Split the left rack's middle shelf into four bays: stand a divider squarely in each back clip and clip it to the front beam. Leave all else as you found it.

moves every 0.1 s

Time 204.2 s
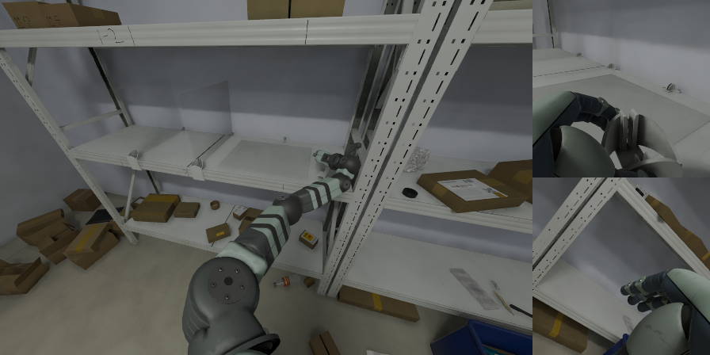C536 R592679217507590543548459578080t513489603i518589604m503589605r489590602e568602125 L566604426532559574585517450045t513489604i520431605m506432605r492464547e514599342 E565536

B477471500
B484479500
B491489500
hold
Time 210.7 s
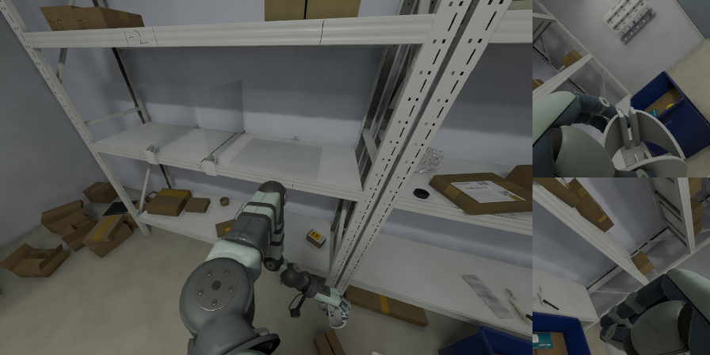C536 R627611231542589519581454536000t512535604i518542606m503541605r490542602e588572146 L555680303536591478410540516043t513488604i520431605m504434605r491464547e504591347 E565536

B522531541
Rt500503499 B526536548
B528541554
B530545559
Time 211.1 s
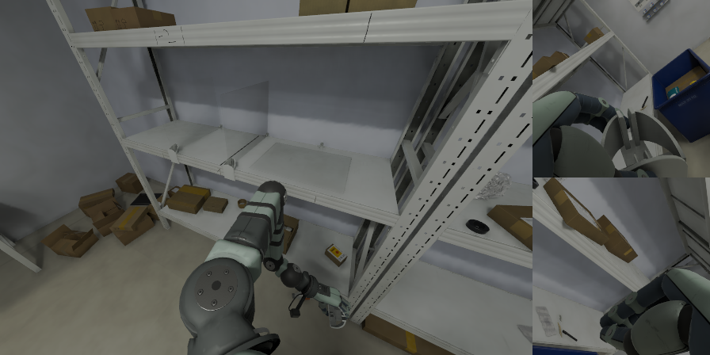C536 R627611231542589519581454537000t512535604i518542606m503541605r490542602e587572143 L555680303536591478410540515043t513488604i520431605m504434605r491464547e504591345 E565536

B533549564
B536552569
B537555572
B538557575
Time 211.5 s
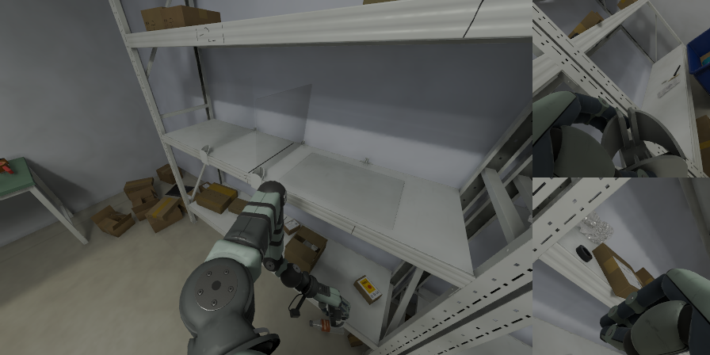C536 R627611231542589519581454537000t512535604i518542606m503541605r490542602e586572141 L555680303536591478410540515043t513488604i520431605m504434605r491464547e504591344 E565536

B539559577
Ri499497499 B540560578
Rt501504499 B540561579
B539560578
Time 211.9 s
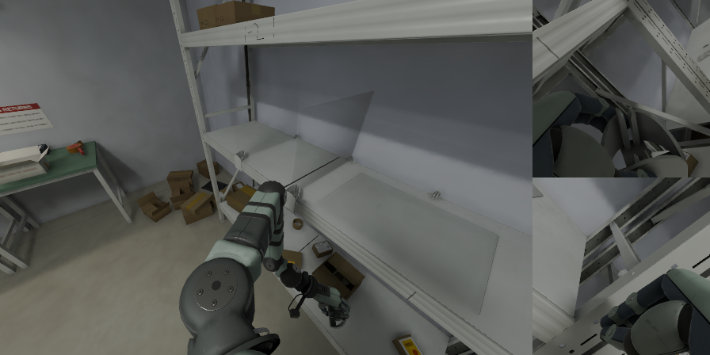C536 R627611230542589519581454537000t512535604i518542606m503541605r490542602e586572140 L554680302536591478410540515043t513488604i520431605m504434605r491464547e504591343 E565536

Lt501464488 B539559577
B538558576
B537555573
B535552569
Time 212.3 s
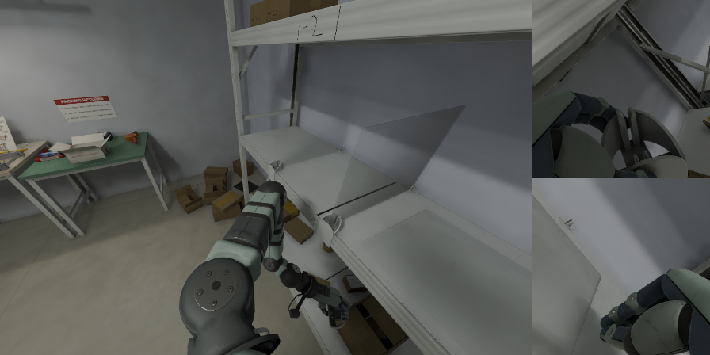C536 R627611230542589519581454537000t512535604i518542606m503541605r490542602e586572141 L555680302536590478410540515043t513488604i520431605m504434605r491464547e504591343 E565536

B533549565
B531546560
Rt501503499i500498499 B529541554
R498499498 B526536548
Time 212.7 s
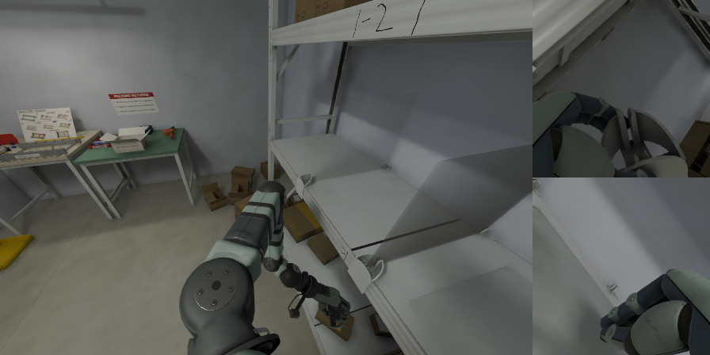C536 R627610230542589519581454537000t512535604i518542605m503541605r490542602e587572142 L555680302537590478410540515043t513488604i520431605m504434605r491464547e504591344 E565536

B522531542
B518526535
Rt501504499 B514520527
B511515519
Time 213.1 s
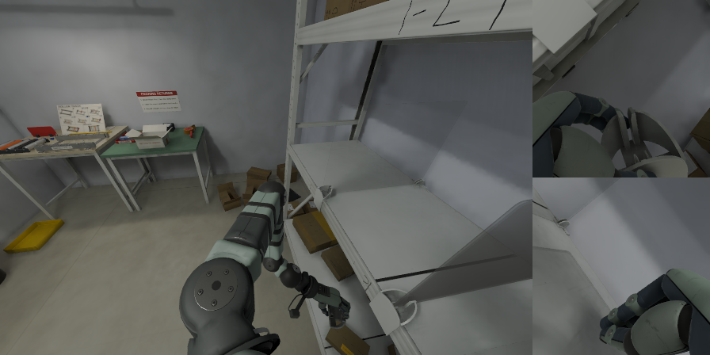C536 R627610230542589519581454537000t512534604i518541605m503541605r490542602e589572144 L555680302537590478410540515043t513488604i520431605m504434605r491464547e503591345 E565536

B507509512
Lt500465488m502518494
Rt500503499
Rt500503498
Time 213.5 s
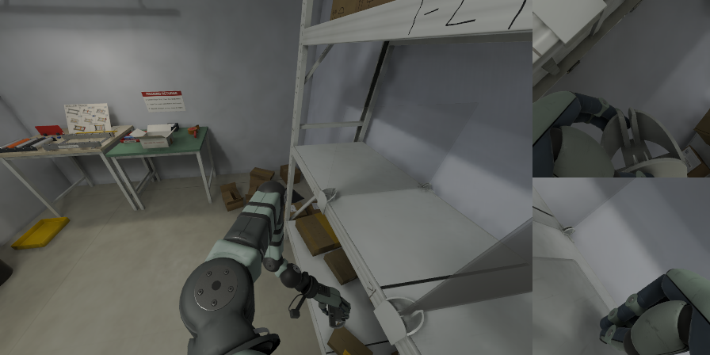C536 R627611230542589519581454537000t512534604i518541605m503541605r490542602e589572147 L555680302537590478410540515043t511489604i520431605m506433605r491464547e502591347 E565536

hold
Ri501501500 Lt504464489
hold
Lt505472493i498513498m499514496
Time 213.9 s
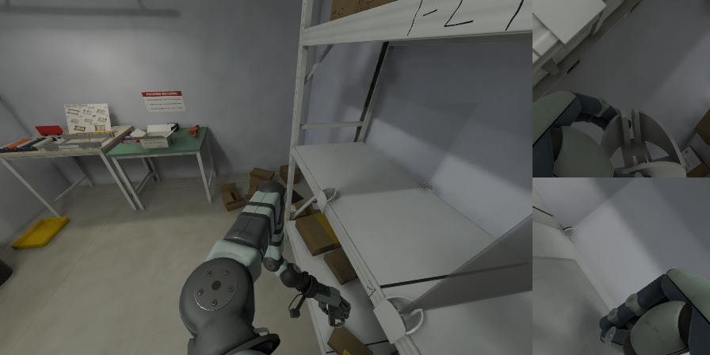C536 R627611230542589519581454537000t511534603i518540605m503541605r490542602e590572147 L555680302536590478410540515043t510489604i520431605m507433605r491464547e502591347 E565536

Ri500501500 Lt505474494i498512499m499513497
hold
hold
E498500
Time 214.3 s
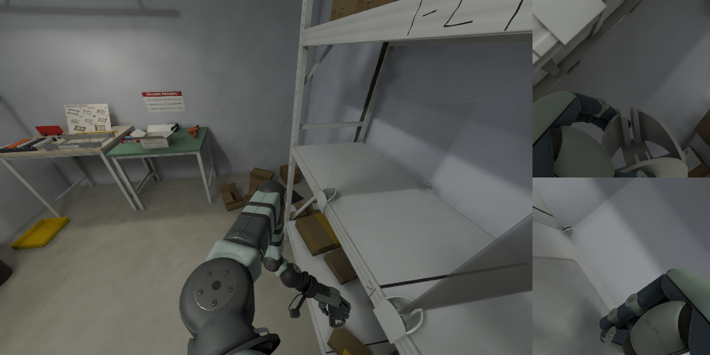C536 R627611230542589519581454537000t511534603i518540605m503541605r490542602e590572147 L555680302537590478410540515044t513489604i519431606m506433605r491464547e502591347 E565536

E485500
E460500
E429500
E398500
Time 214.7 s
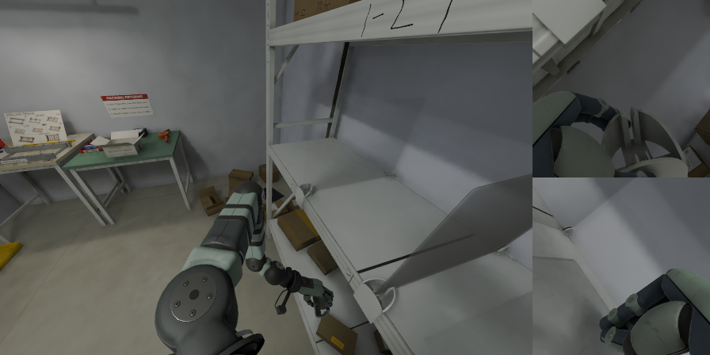C536 R624611255538589527573454551000t511534603i518540605m503541605r490542602e603572166 L540680312540590485408540498044t513489604i519431606m506433605r491464547e479591346 E554536

E373500
E354500
E343500
E340500
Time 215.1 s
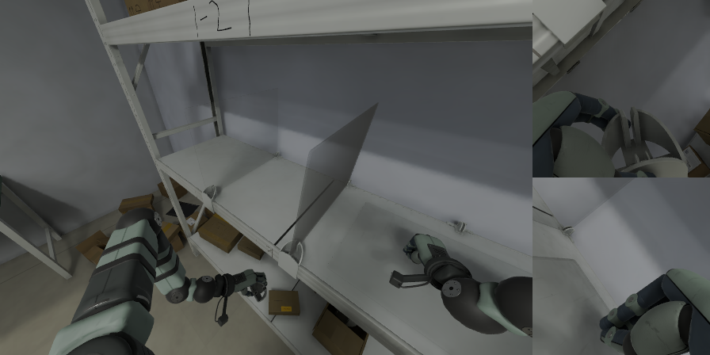C536 R584611323515589544529454584000t511534603i518540605m503541605r490542602e619572239 L482680320541590511427540445044t513489604i519431606m506433605r491464547e413591312 E519536

E347500
E363500
E386500
E415500
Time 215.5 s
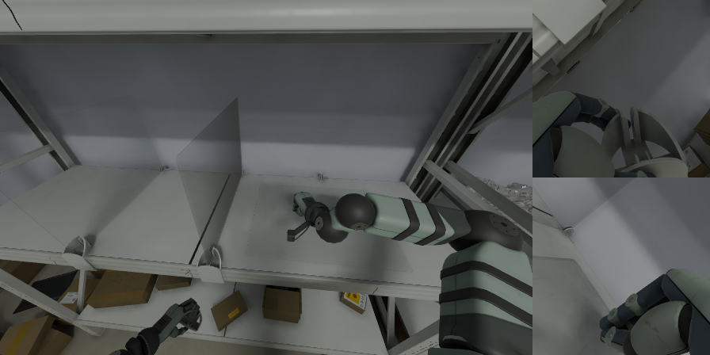C536 R517611354489589545478454586000t511534603i518540605m503541605r490542602e593572303 L434680296528590532469540414044t513489604i519431606m506433605r491464547e381591252 E485536

E449500
hold
hold
hold
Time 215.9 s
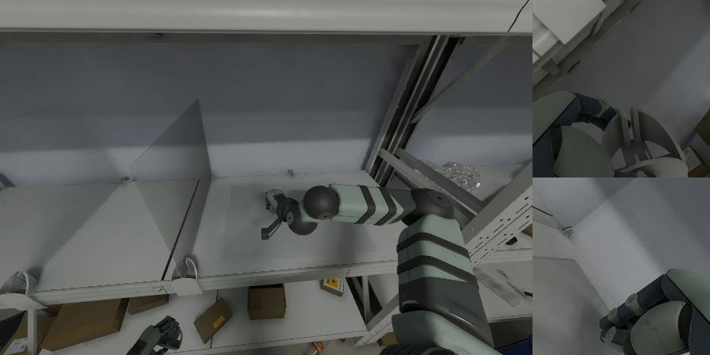C536 R501611356483589543467454583000t511534603i518540605m503541605r490542602e582572314 L426680287524590535480540411044t513489604i519431606m506433605r491464547e378591236 E478536

hold
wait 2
R500493513495501500500
R499486528490502500500 Lt503470493i499515498m499515496
R498483539487503501500 Lt503467491i499516498m499516496
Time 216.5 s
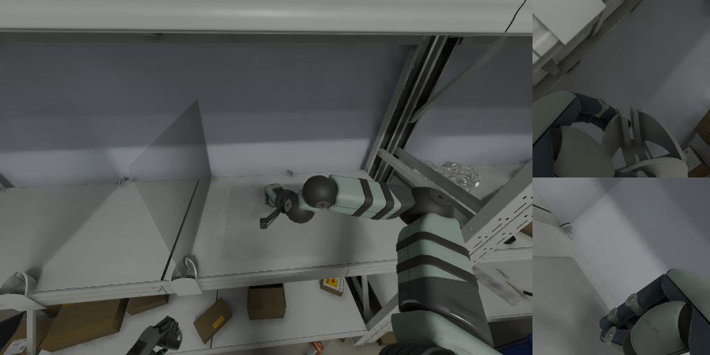C536 R501608362484592536468460586000t511534603i518540605m503541605r490542602e582571314 L426680287524590535480540411044t513489604i519431606m506433605r491464547e378591237 E478536

R498485546487503502500 Lt504464489i499518497m499518495
R498489549490503502500
R499494550494502502500e480502509
R499500549497502502500e478506510
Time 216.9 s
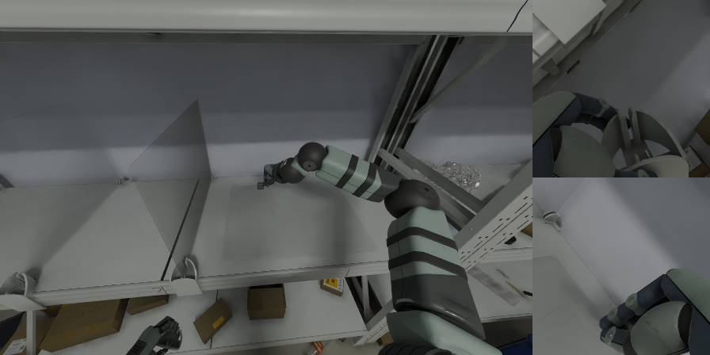C536 R500603382482596522472474592000t511534603i518541605m503541605r490542602e575568317 L426680287524590535480540411043t514489604i520431606m505434605r491464547e379591236 E478536

R499506548501501502500
R499512547505500501500
R500518545508499500500
R499523543511498499500
